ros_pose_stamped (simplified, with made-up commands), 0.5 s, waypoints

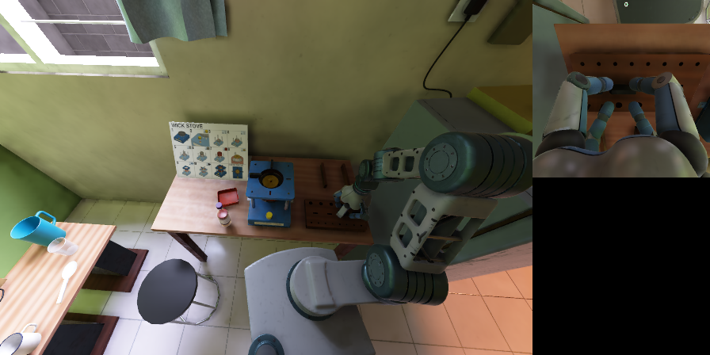R 308 -252 71, 0 0 -100, 86 50 0, 45, tips 0 -32 157, 32 0 157, 0 32 157, -32 0 157. Base. Head -11 52. Camera 13 149 771, 60 -12 -79, -19 -98 0
pose: {position: {x: 0.3085, y: -0.2523, z: 0.0712}, orientation: {x: 0.498, y: 0.867, z: 0.000, w: 0.002}}
gripper: {position: 0.0445}
thumb: {thumb_x: 0.0000, thumb_y: -0.0317, thumb_z: 0.1572}
index: {index_x: 0.0316, index_y: 0.0000, index_z: 0.1574}
middle: {middle_x: 0.0000, middle_y: 0.0318, middle_z: 0.1575}
ring: {ring_x: -0.0317, ring_y: 0.0000, ring_z: 0.1574}
base: {forward: 0.0000, left: 0.0000, turn_left: 0.000}
head: {pan: -0.192, tilt: 0.912}

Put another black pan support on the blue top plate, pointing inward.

pose: {position: {x: 0.3088, y: -0.2519, z: 0.0506}, orientation: {x: 0.497, y: 0.868, z: -0.001, w: 0.002}}
gripper: {position: 0.0271}
thumb: {thumb_x: 0.0000, thumb_y: -0.0227, thumb_z: 0.1573}
index: {index_x: 0.0219, index_y: 0.0000, index_z: 0.1574}
middle: {middle_x: 0.0000, middle_y: 0.0220, middle_z: 0.1575}
ring: {ring_x: -0.0219, ring_y: 0.0000, ring_z: 0.1575}
head: {pan: -0.190, tilt: 0.912}
